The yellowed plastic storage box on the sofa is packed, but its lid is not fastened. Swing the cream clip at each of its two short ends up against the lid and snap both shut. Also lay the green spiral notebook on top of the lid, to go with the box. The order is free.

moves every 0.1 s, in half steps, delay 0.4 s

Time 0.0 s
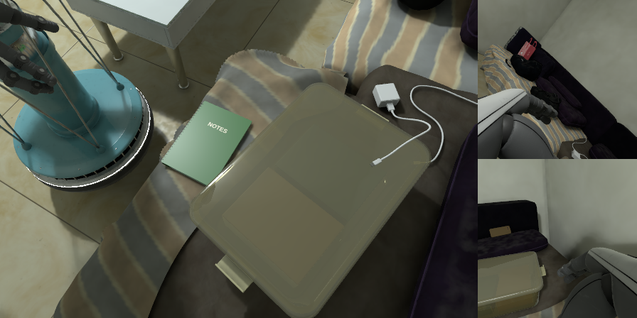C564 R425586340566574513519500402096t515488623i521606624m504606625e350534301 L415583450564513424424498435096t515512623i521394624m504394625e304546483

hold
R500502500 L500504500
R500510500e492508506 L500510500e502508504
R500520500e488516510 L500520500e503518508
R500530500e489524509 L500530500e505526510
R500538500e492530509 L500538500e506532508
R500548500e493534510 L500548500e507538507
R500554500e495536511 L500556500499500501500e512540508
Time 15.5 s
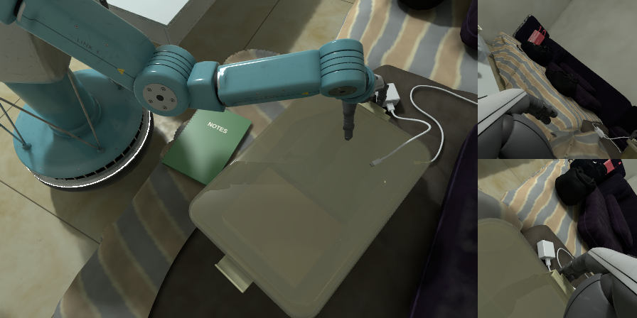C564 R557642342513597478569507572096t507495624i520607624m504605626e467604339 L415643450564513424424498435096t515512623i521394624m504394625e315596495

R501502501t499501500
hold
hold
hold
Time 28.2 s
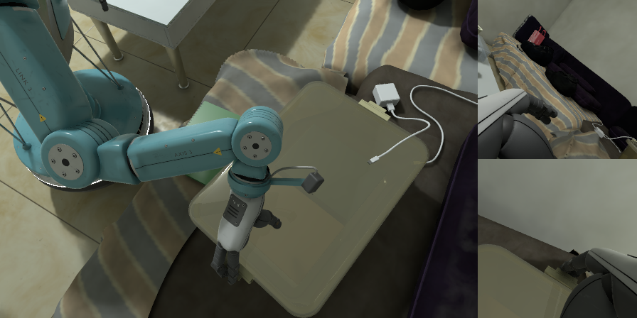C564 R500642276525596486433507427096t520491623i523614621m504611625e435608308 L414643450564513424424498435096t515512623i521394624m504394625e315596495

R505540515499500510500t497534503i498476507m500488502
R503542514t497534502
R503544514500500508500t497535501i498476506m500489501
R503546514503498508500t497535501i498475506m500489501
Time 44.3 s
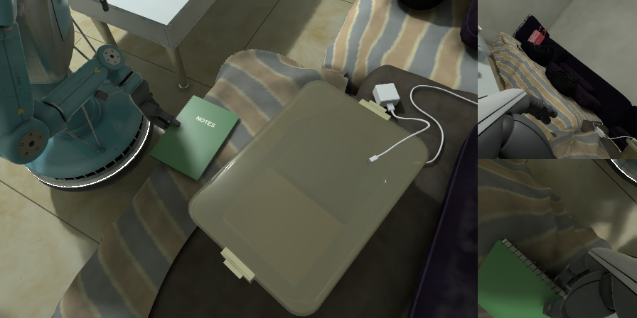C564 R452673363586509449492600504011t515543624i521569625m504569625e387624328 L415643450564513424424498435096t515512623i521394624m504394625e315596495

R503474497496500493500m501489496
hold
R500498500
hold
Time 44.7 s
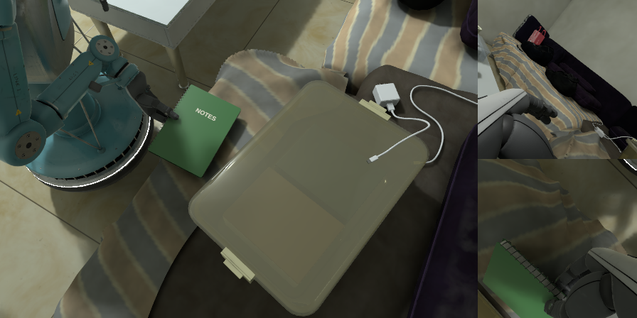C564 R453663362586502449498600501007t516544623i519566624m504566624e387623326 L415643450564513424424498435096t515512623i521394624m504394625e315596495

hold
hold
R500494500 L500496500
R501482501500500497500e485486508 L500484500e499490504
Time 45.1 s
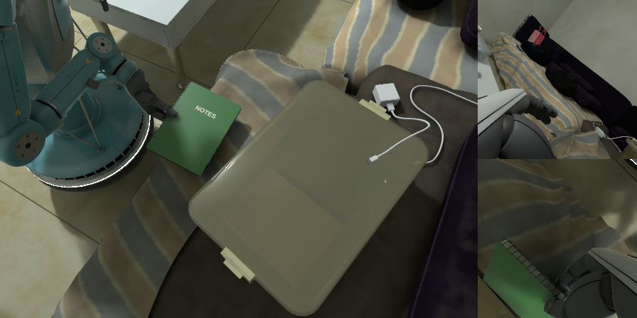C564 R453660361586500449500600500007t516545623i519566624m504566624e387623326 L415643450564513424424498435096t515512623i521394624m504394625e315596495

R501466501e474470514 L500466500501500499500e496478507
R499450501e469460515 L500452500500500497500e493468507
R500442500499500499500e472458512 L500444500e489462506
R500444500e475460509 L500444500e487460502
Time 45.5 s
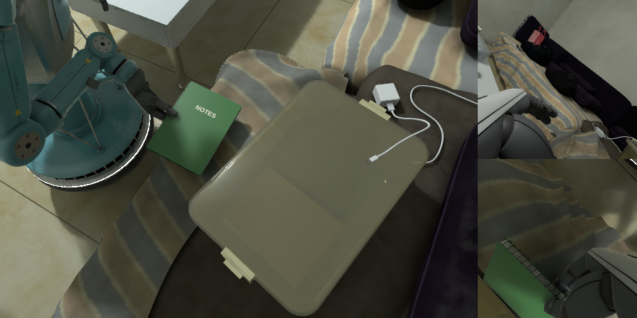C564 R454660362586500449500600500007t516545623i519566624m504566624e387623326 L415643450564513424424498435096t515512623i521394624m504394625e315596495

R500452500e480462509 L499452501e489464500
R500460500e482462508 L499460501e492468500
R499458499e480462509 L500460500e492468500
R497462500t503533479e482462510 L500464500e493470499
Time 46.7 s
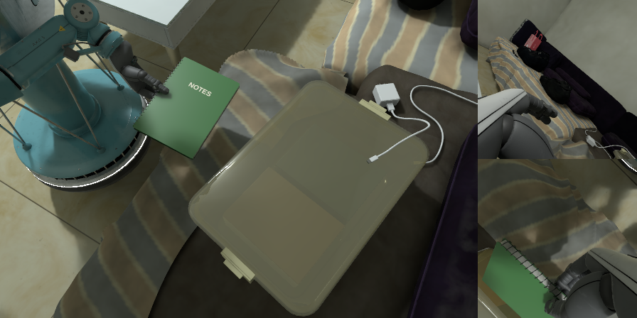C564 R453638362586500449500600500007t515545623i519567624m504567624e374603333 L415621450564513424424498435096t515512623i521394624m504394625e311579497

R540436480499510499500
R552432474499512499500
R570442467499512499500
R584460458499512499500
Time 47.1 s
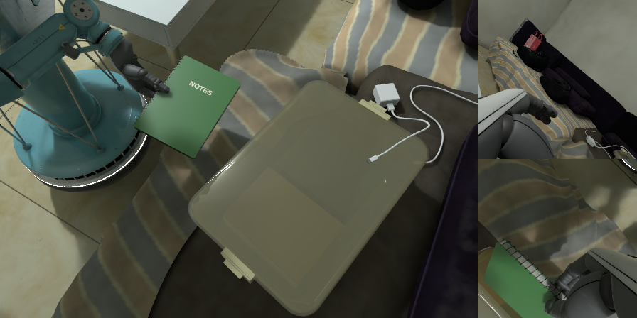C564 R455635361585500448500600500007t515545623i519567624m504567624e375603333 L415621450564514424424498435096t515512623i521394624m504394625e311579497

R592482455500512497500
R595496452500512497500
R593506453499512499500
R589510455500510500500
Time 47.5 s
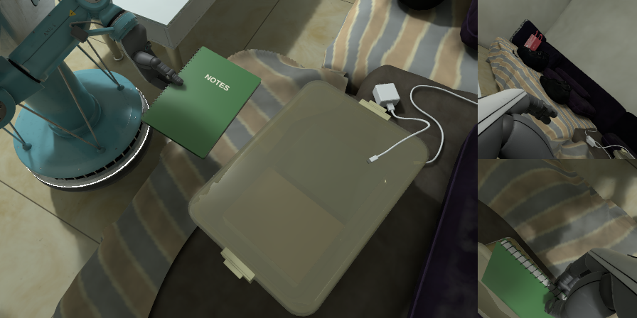C564 R467623354581500441499600500007t515545623i519567624m504567624e381606335 L415621450564513424424498435096t515512623i521394624m504394625e311579497

R574516462500508500500
R554522472500506500500
R533530482
R521536487
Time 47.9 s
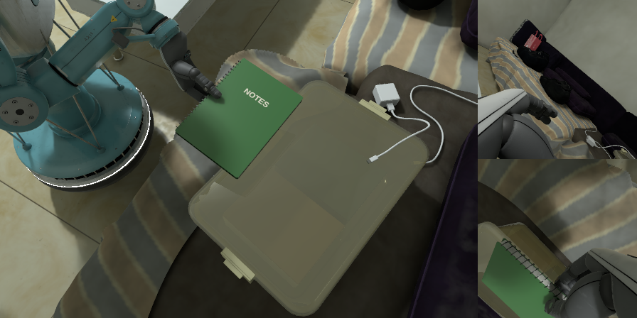C564 R487623344575500434500600499007t515545623i519567624m504567624e396608337 L415621450564514424424498435096t515512623i521394624m504394625e311579497

R511538491
R508540494
R505538494
R504534496
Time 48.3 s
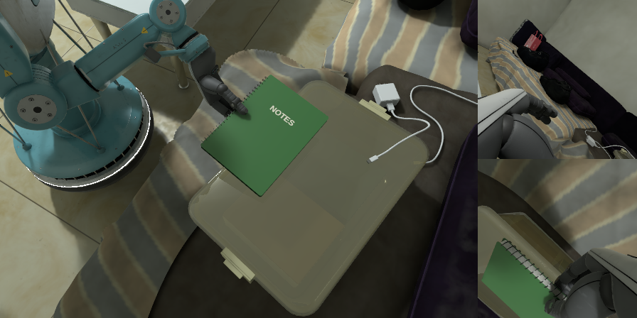C564 R497627339572500431499600500007t515545623i519567624m504567624e406608337 L415621450564514424424498435096t515512623i521394624m504394625e311579497

R501520499t504532480i501475490
hold
R500500500
hold
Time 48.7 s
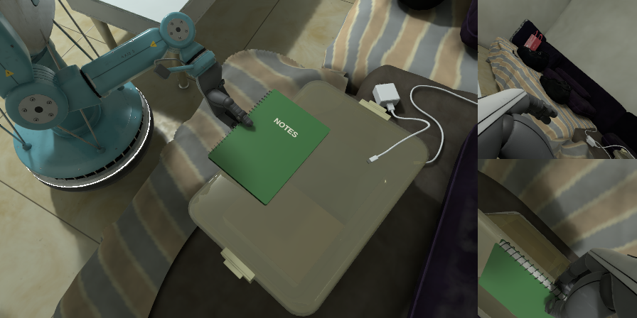C564 R499637337573500431500600500007t515545622i519566624m504567624e406608337 L415621450564514424424498435096t515512623i521394624m504394625e311579497

Rt502525487i499481494m500491497
R500500500503500503500t500509496i500493498m500497499
R500500500504500504500t500499500i500501500m500501500
R500500500504498504500t500499500i500501500m500501500
R500500500503498506500t500498500i500501500m500501500
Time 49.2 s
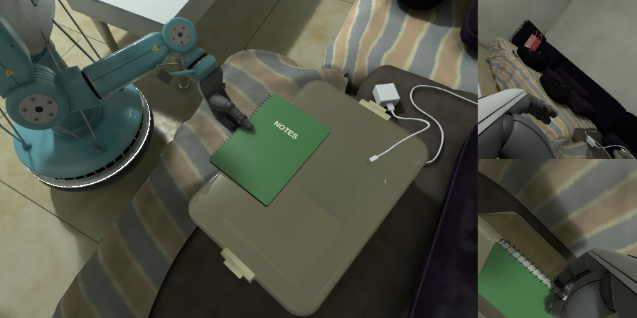C564 R499639337573500431500600500006t515545622i522567625m505567625e406608337 L415621450564513424424498435096t515512623i521394624m504394625e311579497

R500500500504498507500t500497500i500501500m500501500
R497498503506498505500t500491501i500505500m500505500
R482498513506498505500t500479502i499512500m500512500
R467496526506498508500t500479502i499513500m500512500
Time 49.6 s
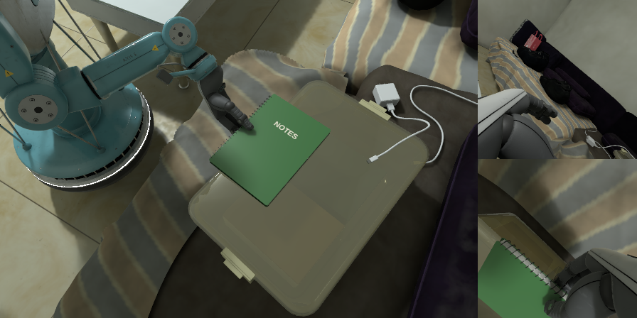C564 R499639337573503432498600502010t516544623i522569625m504570625e406608337 L415621450564513424424498435096t515512623i521394624m504394625e311579497

R463492531509498511500i499507500m500506500
R470486524515500517500t500492500i500499500m500499500
R482480508525502529500i500496500m500496500
R497476494537500540500i500495500m500495500
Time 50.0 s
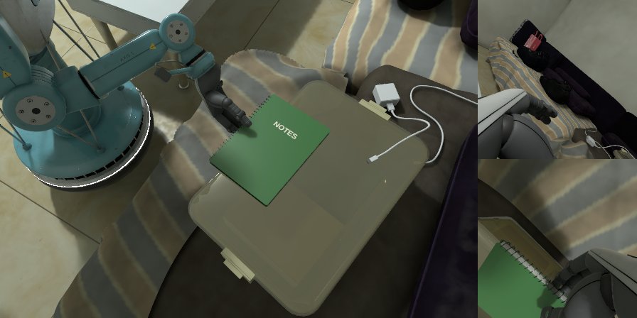C564 R497639339574510433492599507032t516531624i521578625m504578625e406608336 L415621450564513424424498435096t515512623i521394624m504394625e311579497

R508472486541500544500i500496500m500495500
R514474480538500541500i500496500
R522482477525500529500e557492504
R530490471512500514500e541492500
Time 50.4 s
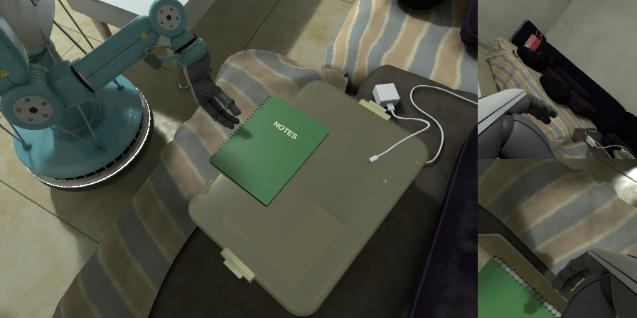C564 R491637342570531436476595520045t515520624i521579625m504579625e404609338 L415621450564513424424498435096t515512623i521394624m504394625e311579497

R533496468
R534498466
R536500468
R537500466
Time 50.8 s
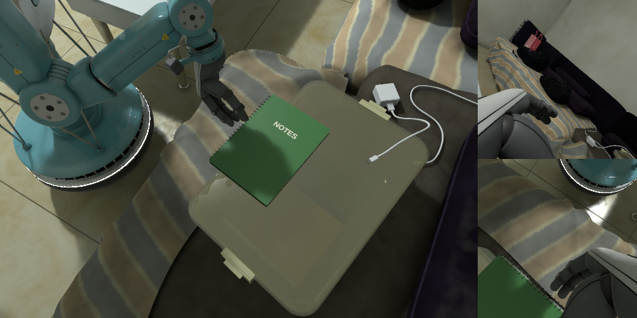C564 R494633339560560447455580540041t515519624i521575625m504575625e416607338 L415621450564513424424498435096t515512623i521394624m504394625e311579497

R536500468
R530500474
R518500484m499500500
hold
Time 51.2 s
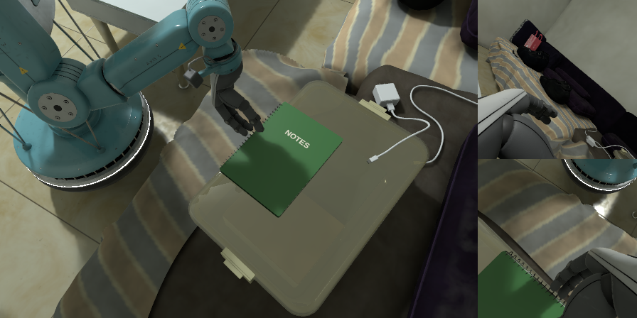C564 R502633332558562448454578541041t515519624i521575625m504575626e422605336 L415621450564513424424498435096t515512623i521394624m504394625e311579497

R501498499
hold
Rm500499499
hold
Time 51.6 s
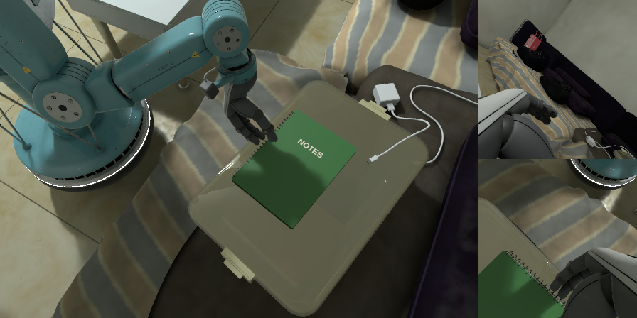C564 R507633327558562448454578541041t515519624i521575625m504575625e427602334 L415621450564513424424498435096t515512623i521394624m504394625e311579497

R495494506t500494500i500506500m500504499
R482480516t500488500i500511500m501512500
R470462524503500503500t500484500i500516500m501517500
R464448524507500507500t500482500i500517500m500518501
R467442518509500508500t500482499i500515500m500517500e515472443
R471448514507500510500t500484498i500515498m500515500e522442392
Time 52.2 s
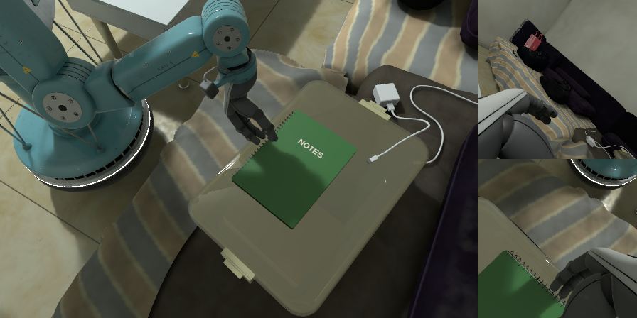C564 R507632327559562448454579541042t515518624i521576625m504576625e427602334 L415621450564513424424498435096t515512623i521394624m504394625e311579497

R471456508507500513500e524428390
R472458506509500511500e522432416
R475458506509500511500i500502500e518442437
R478462506507500510500e516450454
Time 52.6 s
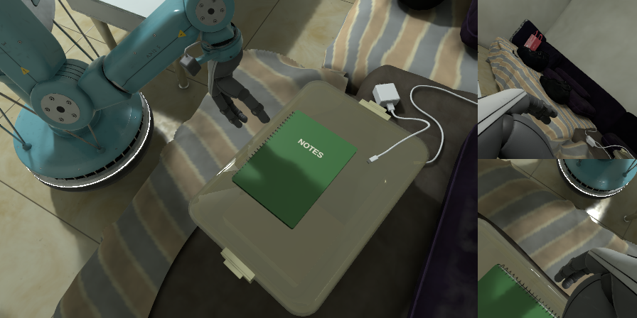C564 R500623332557565450452576544084t515498625i521596626m504597626e427601330 L415621450564513424424498435096t515512623i521394624m504394625e311579497

R485474505506500505500e509468473
Re504486487
hold
hold
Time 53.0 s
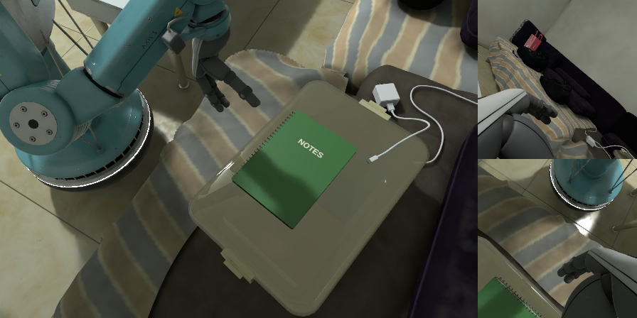C564 R494615334553571453447571547096t515488623i521606624m504606625e431587311 L415621450564513424424498435096t515512623i521394624m504394625e311579497

hold
hold
hold
hold
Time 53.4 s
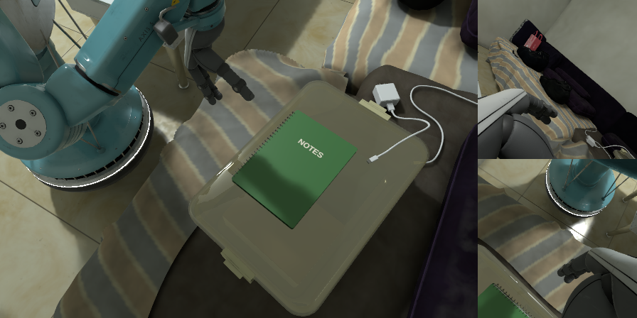C564 R492610335550574456445567549096t515488623i521606624m504606625e432583307 L415621450564513424424498435096t515512623i521394624m504394625e311579497

hold
hold
hold
hold
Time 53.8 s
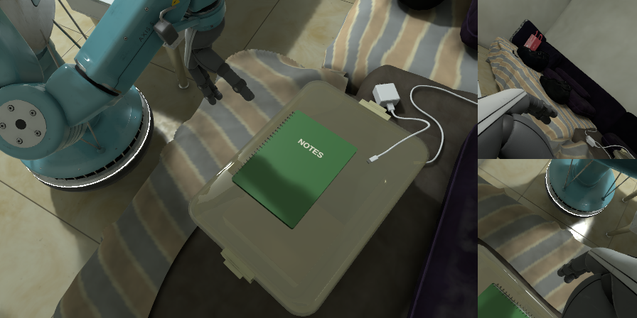C564 R492610335550574456445567549096t515488623i521606624m504606625e432583307 L415621450564513424424498435096t515512623i521394624m504394625e311579497

hold
hold
hold
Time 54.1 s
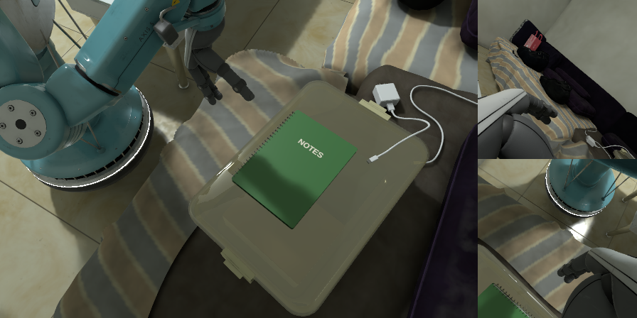C564 R492610335550574456445567549096t515488623i521606624m504606625e432583307 L415621450564513424424498435096t515512623i521394624m504394625e311579497

hold
hold
hold
hold
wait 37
done
